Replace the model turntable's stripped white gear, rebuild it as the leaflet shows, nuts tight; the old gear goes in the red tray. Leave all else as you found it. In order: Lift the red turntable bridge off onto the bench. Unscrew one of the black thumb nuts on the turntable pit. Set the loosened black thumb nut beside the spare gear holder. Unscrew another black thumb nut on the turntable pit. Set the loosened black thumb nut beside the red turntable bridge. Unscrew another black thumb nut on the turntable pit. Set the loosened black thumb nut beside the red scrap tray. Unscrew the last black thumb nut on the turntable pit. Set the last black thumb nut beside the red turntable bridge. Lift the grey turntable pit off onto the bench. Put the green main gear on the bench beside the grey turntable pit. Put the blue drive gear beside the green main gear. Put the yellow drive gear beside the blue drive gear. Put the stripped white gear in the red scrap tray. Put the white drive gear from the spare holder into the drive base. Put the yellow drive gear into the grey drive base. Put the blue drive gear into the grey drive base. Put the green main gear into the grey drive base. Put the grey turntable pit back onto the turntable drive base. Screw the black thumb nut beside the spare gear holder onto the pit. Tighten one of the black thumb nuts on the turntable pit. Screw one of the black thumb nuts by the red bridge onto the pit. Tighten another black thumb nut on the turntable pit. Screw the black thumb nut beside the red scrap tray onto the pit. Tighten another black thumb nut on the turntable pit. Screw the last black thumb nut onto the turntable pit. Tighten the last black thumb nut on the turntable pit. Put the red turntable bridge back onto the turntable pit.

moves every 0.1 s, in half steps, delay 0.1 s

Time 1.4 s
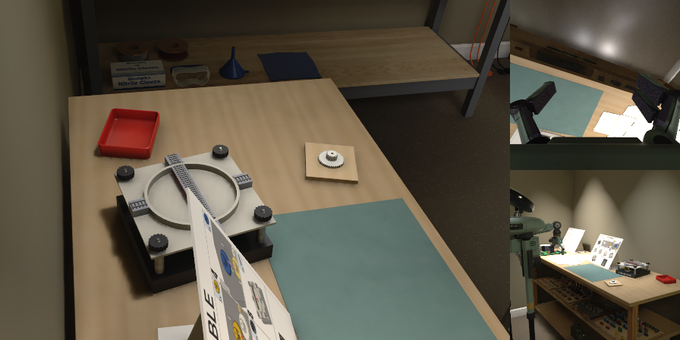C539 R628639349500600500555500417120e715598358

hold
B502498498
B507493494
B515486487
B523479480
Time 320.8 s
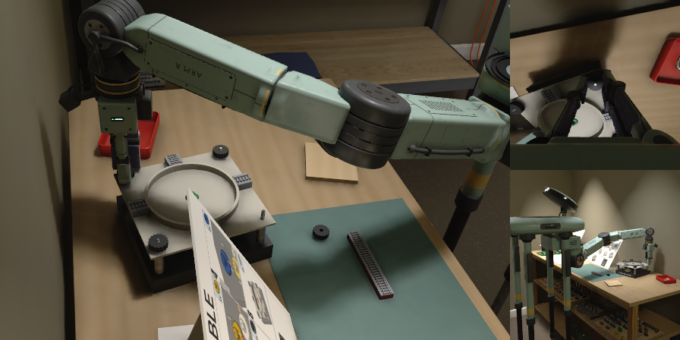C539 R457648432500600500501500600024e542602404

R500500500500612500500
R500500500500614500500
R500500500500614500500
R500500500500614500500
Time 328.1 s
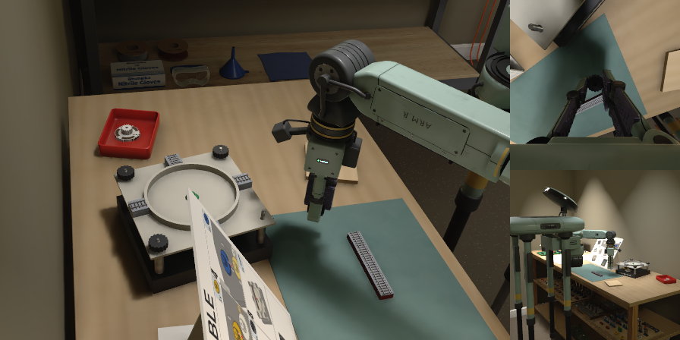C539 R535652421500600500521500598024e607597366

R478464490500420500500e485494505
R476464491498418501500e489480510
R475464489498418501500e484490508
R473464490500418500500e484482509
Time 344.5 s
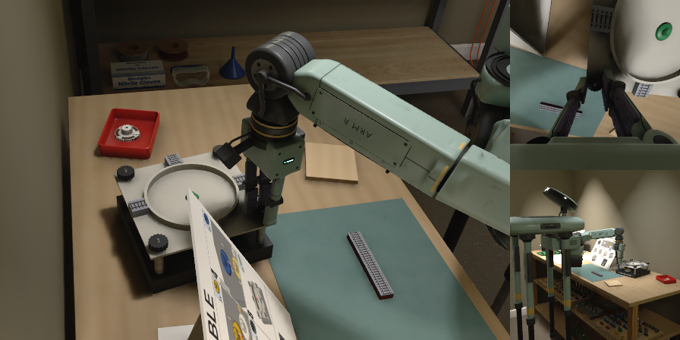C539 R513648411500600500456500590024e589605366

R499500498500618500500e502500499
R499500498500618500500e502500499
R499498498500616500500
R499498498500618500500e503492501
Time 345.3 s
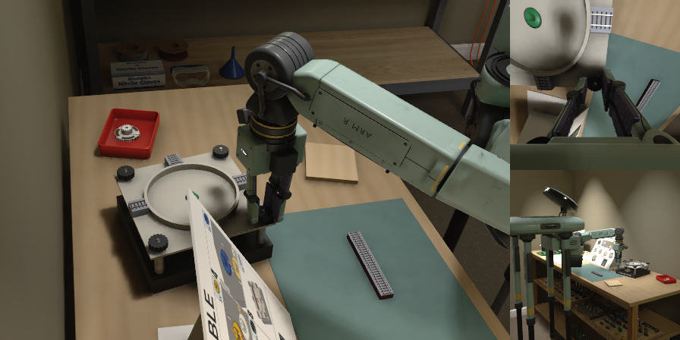C539 R513648411500600500593500536024e589605366

R500498500500616500500e501496502
R500498500500618500500
R500498500500620500500e501492502
R500498500500620500500e500498500
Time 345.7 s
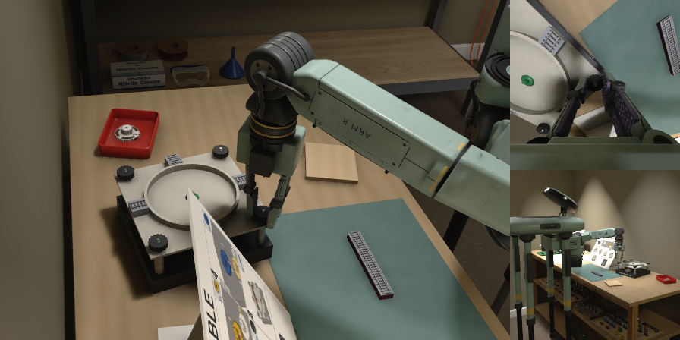C539 R513648411500600500589500455024e589605366

R500498500500616500500e503492501
R500498500500618500500e500498500
R500498500500616500500
R500498500500610500500
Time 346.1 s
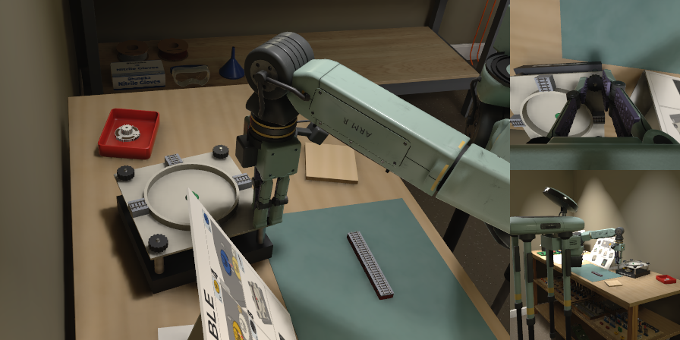C539 R513648411500600500528500404024e589605367

R500498500500574500500
R500498500500530500500
hold
hold
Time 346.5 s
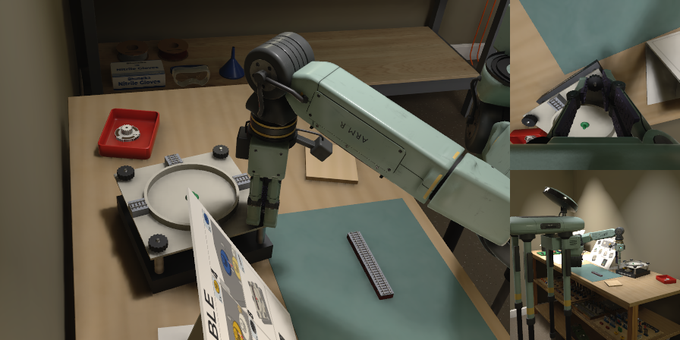C539 R513648411500600500486500401024e588609366

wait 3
R500496500
hold
hold
R500496500500490500510
R500496500500474500509
R500496500500440500500
R500500500500410500500
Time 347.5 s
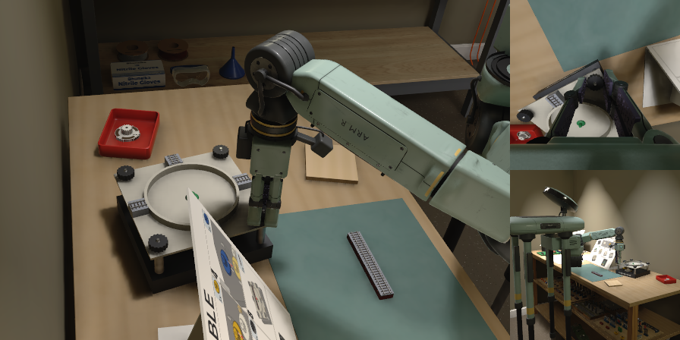C539 R513647411500600500499500400033e588608366

R500502500500392500500e515460508
R500502500500386500500
R499500498500384500500
R499500498500386500500
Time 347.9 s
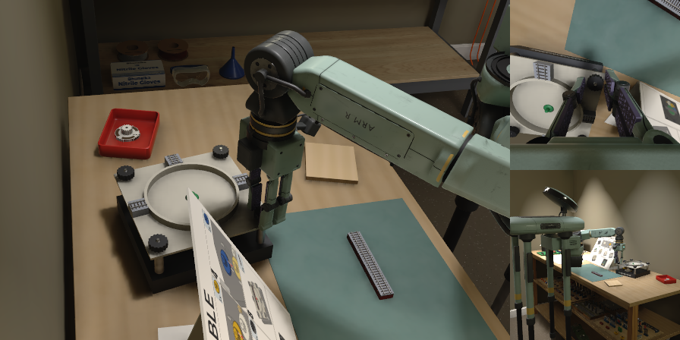C539 R513648411500600500568500426033e590601367

R500500500500388500500e508484504
R500500500501388502500e505492503
R500500500501386502500e501508497
R502498499500386500500
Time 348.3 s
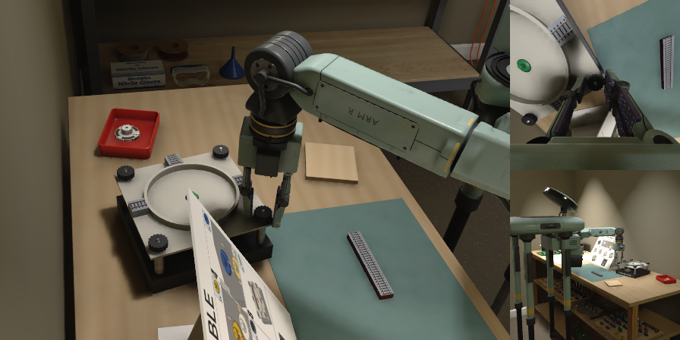C539 R513648411500600500600500497033e592596369

R500500500500386500500e500500500
R499500498500386500500e500500500
R500502500500386500500e499508496
R502500499500386500500e502500499
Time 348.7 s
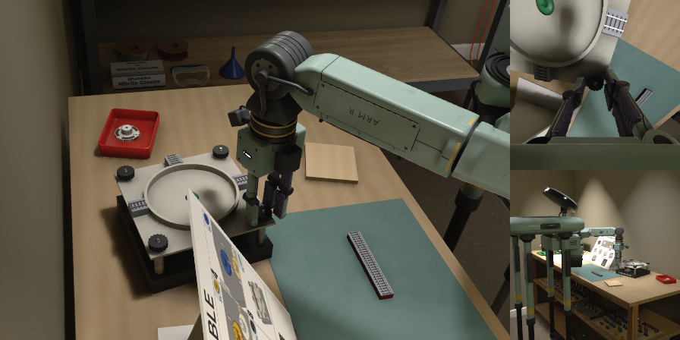C539 R513648411500600500571500571033e592596369

R503498501500388500500e499504498
R500500500500384500500e500500500
R500500500500386500500e503494501
R500500500500388500500e500500500
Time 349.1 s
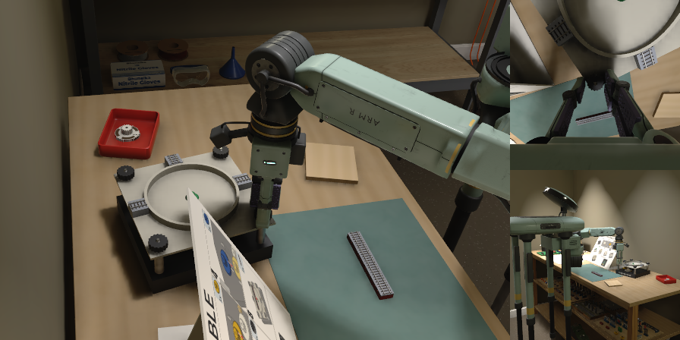C539 R513648411500600500499500600033e592596369

R500498500500386500500e502500499
R500500500500388500500e499504498
R501500502500386500500e500500500
R501500502500384500500e497504499
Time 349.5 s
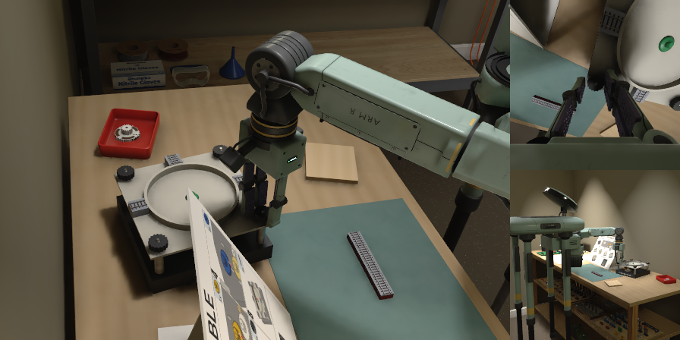C539 R513647411500600500427500569033e592596369

R500500500500388500500
R500500500500386500500e500500500
R500500500500388500500e501496502
R500502500500392500467
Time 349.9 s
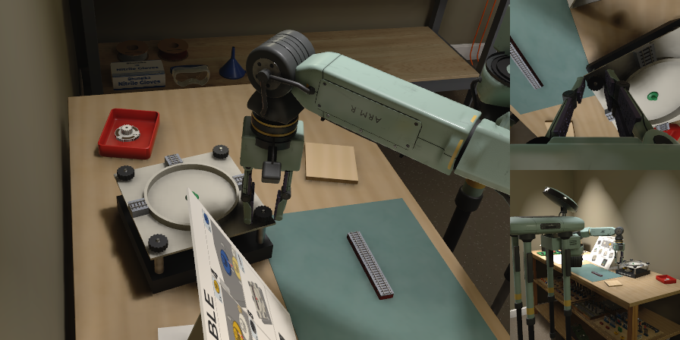C539 R513647411500600500400500495033e593595369

R500500500500422500500
R501500502500460500500e498502501
R500500500500526500500
R500500500502580499500
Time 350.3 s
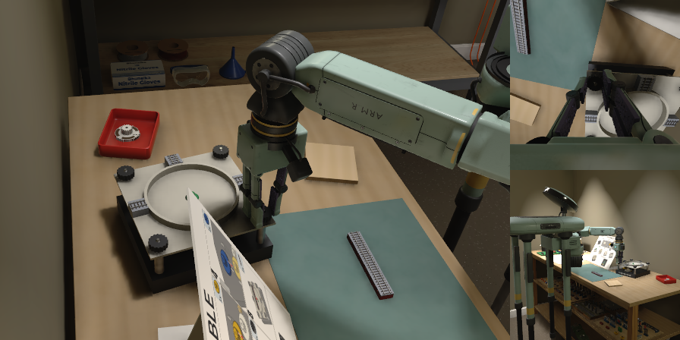C539 R513648411500600500412500453025e593593370

R500500500500608500500
R500500500500614500500e485546486
R500500500500616500500
R500500500500612500500
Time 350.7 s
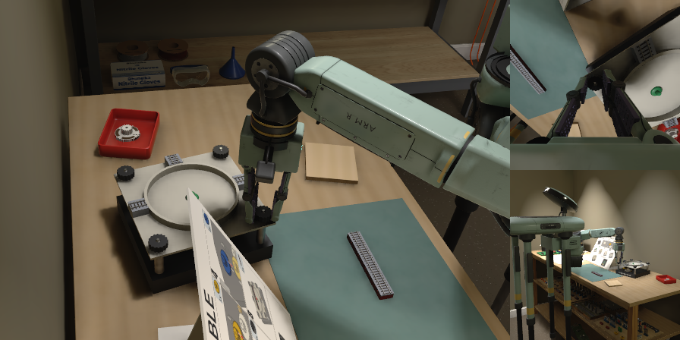C539 R513648411500600500403500526024e591601367

R500500500500612500500e497514497
R499500498500614500500e503490503
R499500498500614500500
R499500498500614500500e503494501
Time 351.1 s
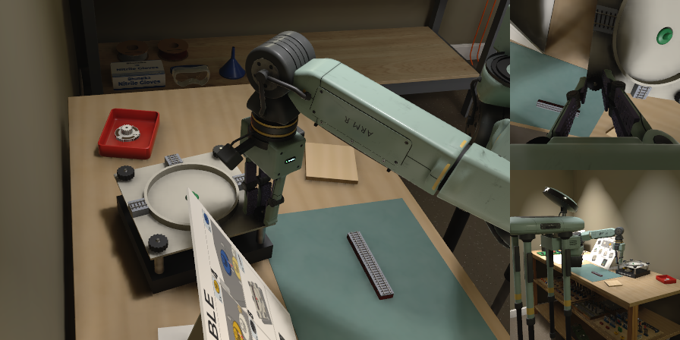C539 R513648411500600500451500587024e590604367

R499500498500612500500
R499500498500612500500e497506499
R499500498500614500500e500500500
R500500500500614500500
